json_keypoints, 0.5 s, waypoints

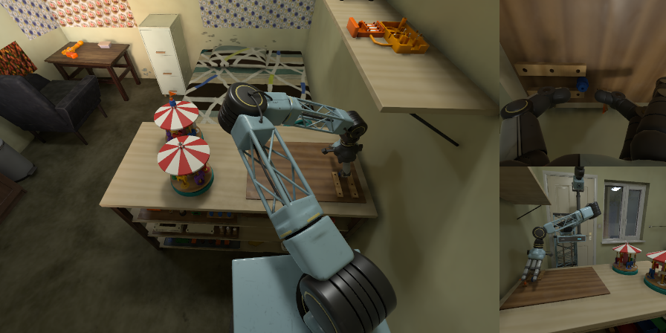R 611 -294 74, 1 -19 -98, 99 -13 4, 39, tips 0 -32 158, 30 124 157, 0 30 160, -30 122 160. Camera 15 197 897, 61 -5 -79, -8 -100 0
{"arm": {"points": [609.1, -270.6, 192.0, 581.3, -289.7, 73.1, 639.9, -297.4, 75.3], "thumb": [0.0, -32.2, 157.8], "index": [30.3, 124.3, 157.2], "middle": [0.0, 30.3, 160.5], "ring": [-30.3, 121.7, 159.7]}}

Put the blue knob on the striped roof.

{"arm": {"points": [606.9, -296.3, 169.2, 579.5, -315.9, 50.3, 638.3, -323.8, 52.9], "thumb": [0.0, -31.6, 157.9], "index": [30.3, 123.4, 157.6], "middle": [0.0, 30.4, 160.4], "ring": [-30.3, 125.6, 155.8]}}
